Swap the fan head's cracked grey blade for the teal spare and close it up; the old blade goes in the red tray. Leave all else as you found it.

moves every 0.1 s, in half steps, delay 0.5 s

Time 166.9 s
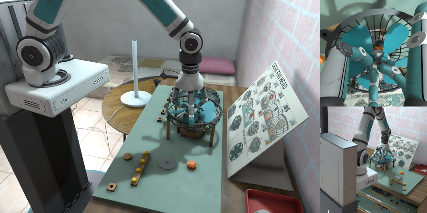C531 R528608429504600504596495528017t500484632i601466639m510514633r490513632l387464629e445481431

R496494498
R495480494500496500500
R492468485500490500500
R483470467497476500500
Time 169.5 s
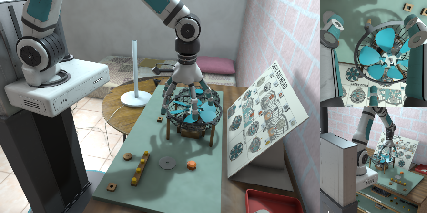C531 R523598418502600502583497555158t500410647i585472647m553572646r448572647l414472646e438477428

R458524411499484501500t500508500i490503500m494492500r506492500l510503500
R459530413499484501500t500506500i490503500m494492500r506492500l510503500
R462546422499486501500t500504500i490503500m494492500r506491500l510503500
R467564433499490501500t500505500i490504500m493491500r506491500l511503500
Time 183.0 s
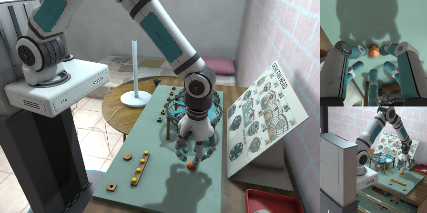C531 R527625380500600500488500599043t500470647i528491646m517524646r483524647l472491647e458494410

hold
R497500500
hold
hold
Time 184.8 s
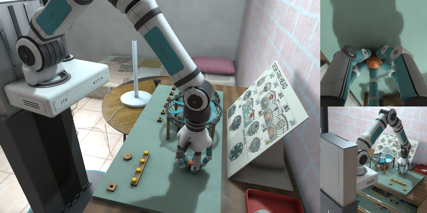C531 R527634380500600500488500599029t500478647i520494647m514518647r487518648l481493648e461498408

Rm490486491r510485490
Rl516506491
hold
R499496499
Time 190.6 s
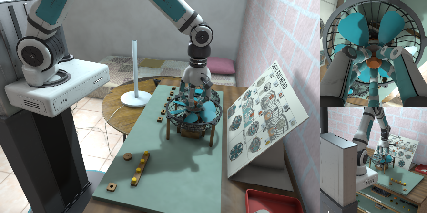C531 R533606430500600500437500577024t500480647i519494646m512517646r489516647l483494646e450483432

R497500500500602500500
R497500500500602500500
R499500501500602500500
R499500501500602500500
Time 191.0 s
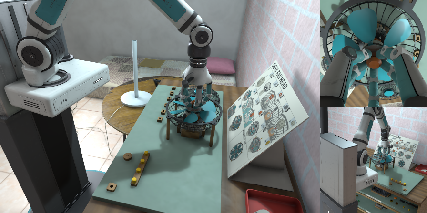C531 R533606430500600500509500600024t500480647i519494646m512517646r489516647l482494646e450483432

R499500501501602499500
R499500501501602499500m489480487r510479486
R499500501500602500500
R499500501500602500500
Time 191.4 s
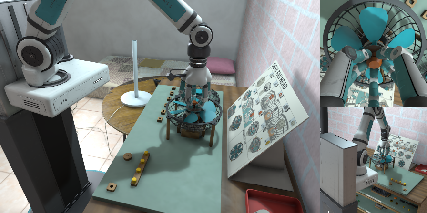C531 R533606430500600500576500565024t500480647i519494646m512517646r489516647l482494646e450483433

R499500501501602499500
R500500500501602499500
R500500500500602500500
R500500500500602500500
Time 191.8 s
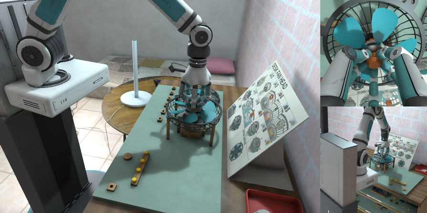C531 R533606430500600499600500494024t500480647i519494646m512517646r488516647l482494647e450483433

R500500500500600497500
R500500500500602497500
R500500500501602499500i479508487m490479487
R499500499500602500500
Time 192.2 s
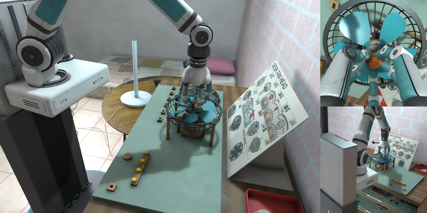C531 R533606430499600500567500426024t500480647i519494646m512517646r488516647l482494647e450484433

R499500499499602499500
R499500499499602499500
R499500499501602499500
R499500499501600499500
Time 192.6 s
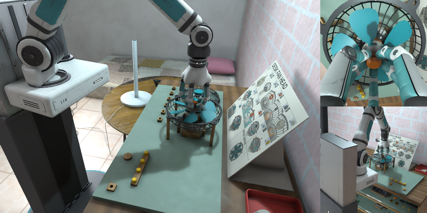C531 R533606431499600500497500400024t500480647i519494646m512517646r488516647l482494647e450484432

R499500499499570499500
R499500499499530499500
R499500499500508500500
hold
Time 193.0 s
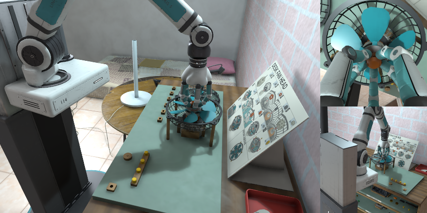C531 R533606431500600500428500431024t500480647i519494646m512517646r488516647l482494647e450484432

Rt500516491i481507488m490482489r510481488l519509488
R499500499499498499500t500507497i491503496m496491496r504491496l509504496
R499500499499496499500t500499500i500500501m500499500r500499500l500500501
R499500499500496500500i501500500m501500500r499500500l499500500
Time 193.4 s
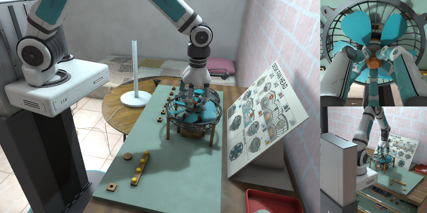C531 R533606431500600500410500457024t500480647i519494646m512517646r488516647l482494647e450484432

R499500499500496500500m501500499r500500499
R499500499500494500500t500500499i500500499m501500499r500500499l500500499
R497500500500490500500t500498499i502499499m501501499r499501499l499500499
R497500500500462500500t500494500i506498500m503504500r497504500l494498500
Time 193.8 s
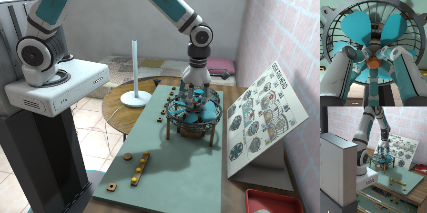C531 R533606431500600500410500456026t500479647i520494646m512518647r488517647l482493647e450483433

R499498499500426500500i507497500m504504500r496505500l492498499
R497496497501406499500t500497500i504498501m503503500r498503500l495499500
R496498498501400499500i501499501m501500500
R497498500500398500500
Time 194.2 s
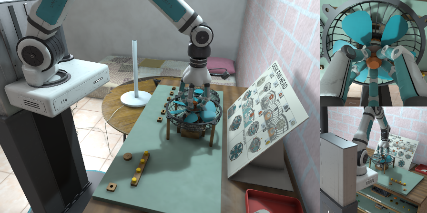C531 R533606431500600500412500452030t500478646i521494646m513519646r487518647l480493647e450484433

R499498499500398500500i499500500
R499498499500400500500
R496498498500400500500
R497496500500400500500
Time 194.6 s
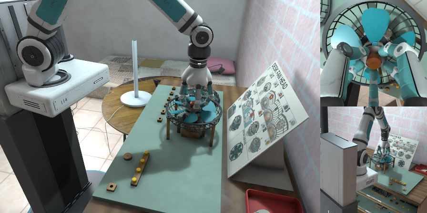C531 R533606431500600500460500408039t500473646i527491647m517523646r484522647l474491646e450484432

R497496500500400500500
R499498499500400500500
R499498499500400500500
R497498500500398500500
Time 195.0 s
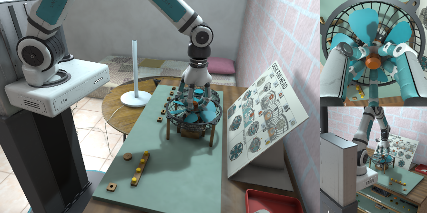C531 R533606431500600500536500407038t500473646i526491647m516522646r484522647l474491647e450484433

R497498500500398500500
R496498498500400500500
R497498497500400500500
R499498499501400501500
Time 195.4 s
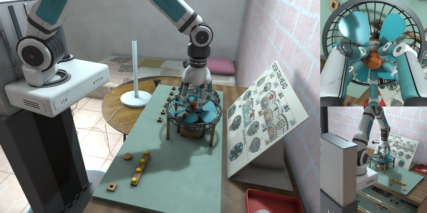C531 R533606430500600500591500458038t500473646i526491647m516522646r484522647l474491647e450484433

R497498500501400501500
R497498500500400500500
R497496500500400500500
R497496500500398500500
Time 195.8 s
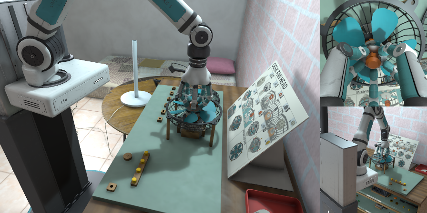C531 R533606430500600500594500533038t500473646i526491647m516522646r484522647l474491647e450483433

R499498499501398499500
R499498499501400499500
R496498498500400500500
R496498498500400500500
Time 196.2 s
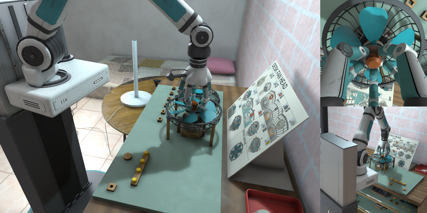C531 R533606431499600500545500589038t500473646i526491647m516522646r484522647l474491647e450484433

R497498500500400500500
R499498499500400500500
R499498499501418499500
R497498500501458499500
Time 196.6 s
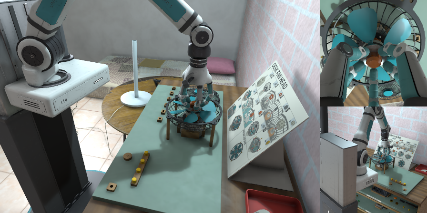C531 R533606431500600500469500595038t500473646i526491647m516522646r484522647l474491647e450484432

hold
hold
hold
R497498497500502500500t500503500i497501500m498498500r502497500l503501500
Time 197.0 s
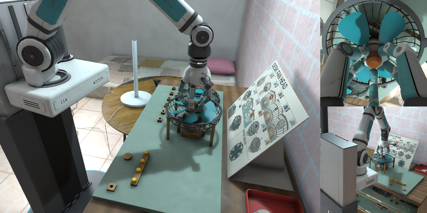C531 R533606431500600500414499552038t500473646i526491647m516522646r484522647l474491647e450484432

R497498497500504500500t500504500i495502500m497496500r503496500l505502500
R497498500500506500500t500504500r503496500
R497498500500506500500t500504500i495502500m497496500r503496500l505502500
R497498500499506499500t500504500i495502500m497496500r503496500l505502500
R499498499499514499500t500501500i499500500m497496500r502498500l505502500
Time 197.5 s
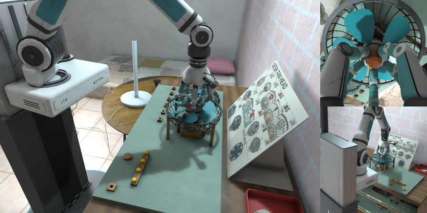C531 R533606431500600500412500548038t500473646i526491647m516522646r484522647l474491647e450483432

R497498500500548500500i498501499m499499500r501498499l501500500
R497498500500584500500t500506497i490504495m494493495r506491495l509502495
R499500499500598500500t500512494i482507490m489487490r510485490l516504490
R499498499500600500500t500517491i476509485m486482486r514480486l523506486
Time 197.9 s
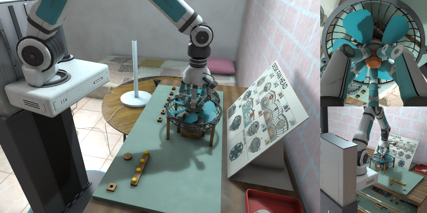C531 R533606431500600500414500551028t500478647i521493647m513518647r487518647l479493647e450483432

R497498500500600500500l522506487
R497496500500600500500t500515492i478510486r513481487l521505487
R497496500500602500500
R497496500500602500500r513482487
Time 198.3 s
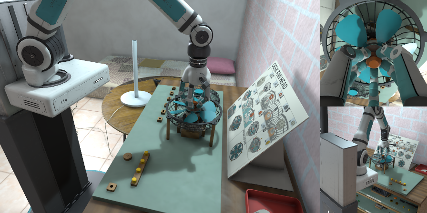C531 R533606431500600500445500584026t500479646i520492647m512516647r488517647l481494647e450484433

R497496500500600500500
R497496500499600499500
R497496500499600499500
R497496500501602499500i479511486l522504487
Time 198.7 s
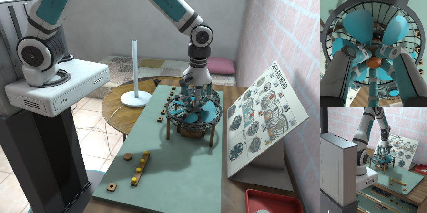C531 R533606430499600500528500596024t500480646i519492646m512516646r488516646l482495646e450484432

R497496500501602499500
R497496500500600500500
R499496501500600500500
R499496501500602500500
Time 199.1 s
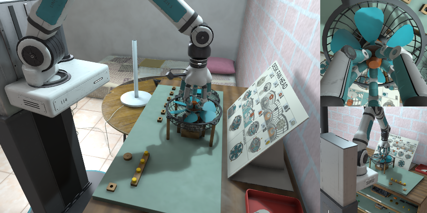C531 R533606430500600499582501558024t500480646i519492646m512516646r488516646l482495646e450484433

R497496500500602500500
R499498499501600499500
R499498499501600499500
R499496501500600500500
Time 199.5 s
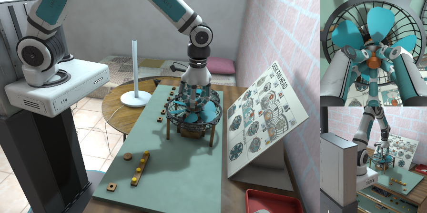C531 R533606430500600500599500484024t500480646i519493646m512516646r488516646l482495646e450484433

R499496501500600500500i479511487r515483487l522503487
R500496500499602499500
R499498499499602499500
R500496500500600500500
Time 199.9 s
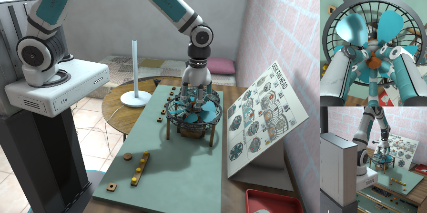C531 R533606430500600500560500420024t500480646i519493646m511516646r488516646l482495646e450484432

R499496499500600500500
R499498499499602499500
R499496499499600499500
R499496499501570499500
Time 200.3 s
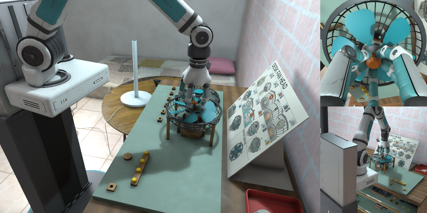C531 R533606430500600500486500401024t500480646i519493646m511516646r488516646l482494646e450484433

R499496499501528499500
R499496499500506500500
hold
Rt500513493i481509488m488484489r514484488l520503488
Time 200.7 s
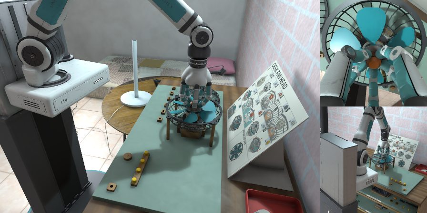C531 R533606431500600500421500438024t500480646i519493646m512516646r488516646l482494646e450484433

R499496499500498500500t500506497i491505495m495492495r506492495l510501495
R499496499500496500500t500499500i500500501m500499500r500500501l500500501
R499498499499496499500i501500500m500501500r500501500l499500500
R497498500499496499500t500499500
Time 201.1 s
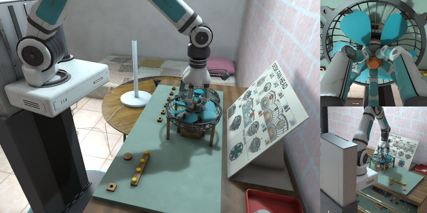C531 R533606431500600500410500457024t500480646i519493646m512516646r488516646l482495646e450484432

R497498500500494500500i501500499m501500499r500500499l500499499
R499498499500490500500t500498499i502499499m501501499r500501499l499499499
R499498499500462500500t500495499i505498499m503503499r497504499l495498499
R497498500500424500500t500495500i504499500m503504500l494497500
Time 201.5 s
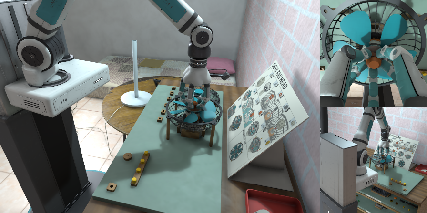C531 R533606430500600500410500456028t500479646i521493647m512518647r487518648l480494647e450484432

R496498498501404499500t500497501m502502500r498503499l496498500
R496498498501400499500m501501501r499501500
R496498498500400500500
R497498500500400500500
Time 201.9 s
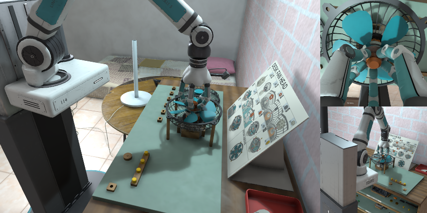C531 R533606431500600500418500443032t500476645i523492646m513519646r485520647l478493646e450484433

R497498500500400500500r501500500
R499498499500400500500
R499498499500400500500
R497498500500400500500
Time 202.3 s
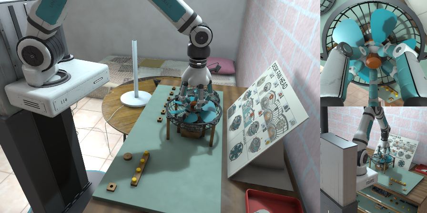C531 R533606430500600500479500402038t500473646i525492646m516522647r483522646l474492646e450483432

R497498500500400500500
R497498500500398500500
R497498497500398500500
R497498497500400500500
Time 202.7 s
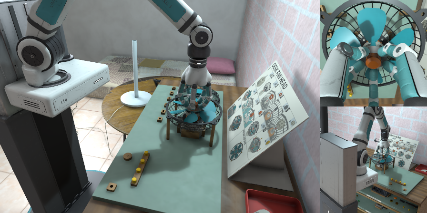C531 R533606431500600500561500420038t500473646i525492646m516522647r484522646l474492646e450484432

R497498500500400500500
R497498500500400500500
R497498500500400500500
R499498499500400500500
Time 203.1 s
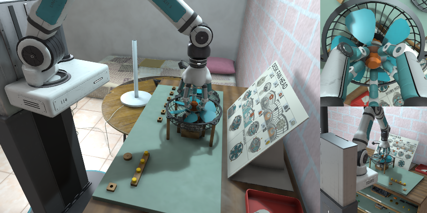C531 R533606431500600500597500476038t500473646i525492646m516522647r484522646l474492646e450484432

R499498499500400500500
R497498500500400500500
R496498498500398500500
R496498498500398500500
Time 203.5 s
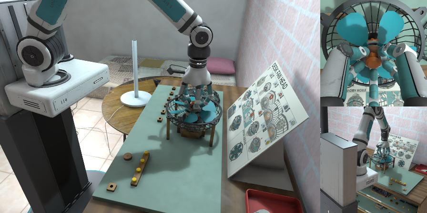C531 R533606431500600500586500550038t500473646i525492646m516522647r484522646l474492646e450484432

R497496500500400500500
R497496500500400500500
R499498499501400499500
R499498499501400499500
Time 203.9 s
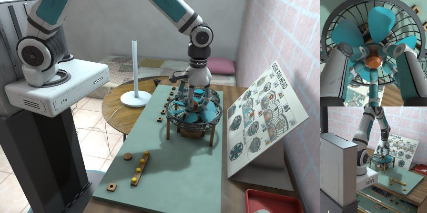C531 R533606431500600500526500596038t500473646i525492646m516522647r484522646l474492646e450484432

R497498500500400500500
R497498500500418500500
R497498500500458500500
R497498497
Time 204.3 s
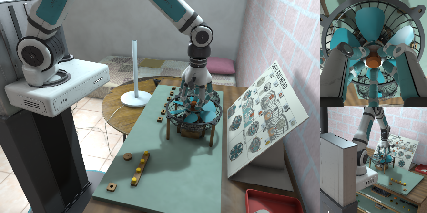C531 R533606431500600500452500588038t500473646i525492646m516522647r484522646l474492646e450484432

hold
hold
R497498500500502500500t500503500i498501500m498497500r501498500l502501500
R497498500500504500500t500505500i496501500m497496500r502497500l504501500
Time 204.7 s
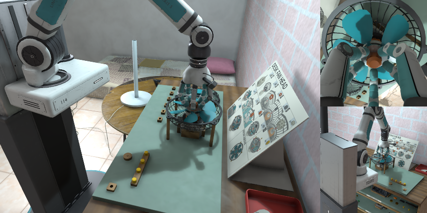C531 R533606431499600500412500548038t500473646i525492646m516522647r484522646l474492646e450484433

R497498500501506499500m497495500r502497500
R497498500501506499500t500505500i496501500m497495499r502497500l504501500
R499498499499506499500t500505500i496502500m497495499r502497500l504501500
R499498499499514499500t500499500i500501500m500500499r502496500l504501500
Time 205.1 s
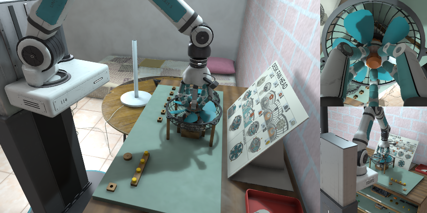C531 R533606430499600500412500548037t500474646i525492646m515521647r484522646l475492646e450484432

R497498500500548500500t500499499r502496500l499500500
R497498500500582500500t500501499i498500499m498498499r499500500l501500500
R499498499500598500500t500509497i490503496m493492496r504495496l508503496
R496498498500600500500t500515494i482506491m489485491r509488491l516506491
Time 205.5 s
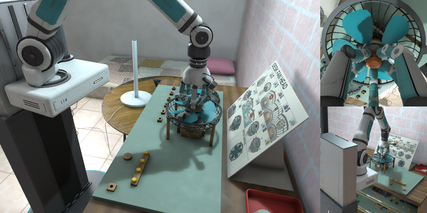C531 R533606430500600500415500552028t500479647i521493647m513518647r487518646l479493646e450484432

R497498500500600500500t500519490i478508487m486480486r513482487l521507487
R497498500500602500500l520506488
R497498500500602500500
R497496500500600500500t500517491
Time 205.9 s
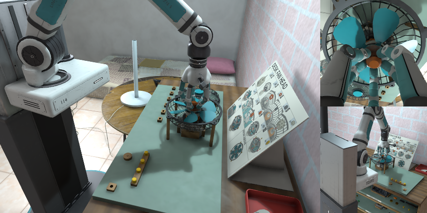C531 R533606430500600500462500592026t500479647i520493646m513517647r488517646l481494646e450484433

R497496500500600500500m488480487r511483488l518506489
R499498501499602499500
R499498501499602499500
R499496501501600499500
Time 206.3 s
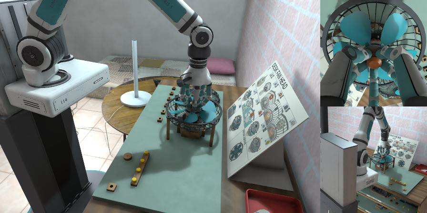C531 R533606430499600500537501593025t500480647i519494646m512517646r489517646l482494645e450484432

R497498500501600499500
R497498500499600499500
R499496501499600499500
R499496501500602500500
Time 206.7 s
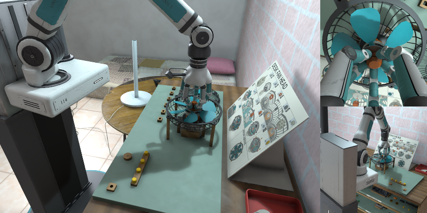C531 R533606430499600499587501549024t500480647i519494646m512517646r488516645l482494645e450484433

R500498500501602499500
R500498500500600497500
R500496500499600499500i480506488m490480488
R500498500500602500500
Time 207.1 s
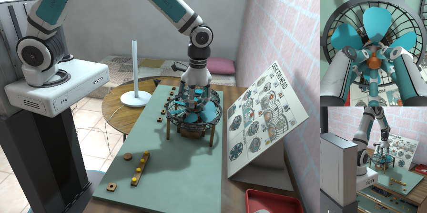C531 R533606430499600500594501466025t500480647i519494646m511517646r488516645l482494645e450484433

R500498500500602500500
R500496500499600499500
R500498500499600499500
R499498499500600500500
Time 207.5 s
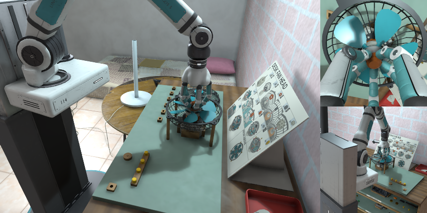C531 R533606430499600500552500414025t500480647i519494646m511517646r488516645l482494645e450484432

R499498499500600500500m490479487r511482488
R499498499499602499500
R499498499499600499500
R499498499500570500500
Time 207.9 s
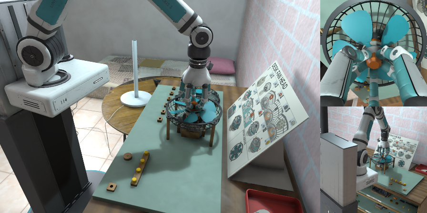C531 R533606431500600500468500405025t500480647i519494646m512517646r489517645l482494645e450484433

R499498499500530500500
hold
hold
R499496499500496500500t500512494i486505492m493486492r507488493l512503493
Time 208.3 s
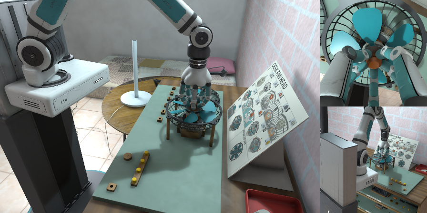C531 R533606431500600500416500446025t500480647i519494646m512517646r489517645l482494645e450484433

R499496499500494500500t500503499i497501499m498496499r502497499l503501499
R499498499500494500500t500499500i500499500m501500500r500501500l499500500
R499498499500496500500i500499500m501500500
R499498499500494500500t500499499i501499499m501500499r500500499l500500499
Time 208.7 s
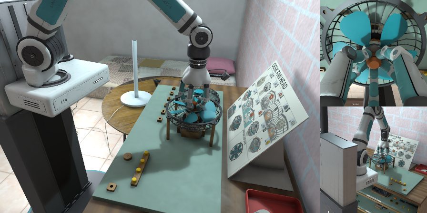C531 R533607431500600500409500458025t500480647i519494646m512517646r489517645l482494645e450484433

R497498497500484500500m501500499r500500499l500500499
R496498498500452500500t500496499i504499499m503502499r498502499l497499499
R497498500501418501500t500495500i504499501m503503500r497504500l495499500
R497498500501402501500i504499501l494499501
